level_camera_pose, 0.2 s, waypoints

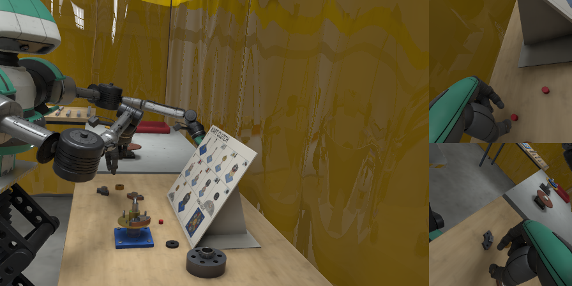R -303 368 1255, -1 100 -1, -51 0 86, 15, tips 15 26 124, 15 68 125, 6 43 74, -10 40 66, -21 39 59. L 0 424 1516, 0 100 0, -81 0 59, 11, tips 15 -28 124, 15 -65 125, 6 -44 74, -10 -40 66, -21 -39 60. Base. Camera 1337, 2 20 98, 100 -9 0
R424592564499600499449500586015t500500500i500500500m500500500r500500500l500500500 L500606629500600500419500559011t500500500i500500500m500500500r500500500l500500500 B500500500

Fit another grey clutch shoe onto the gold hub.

R420597572499600500437500578015l500501499
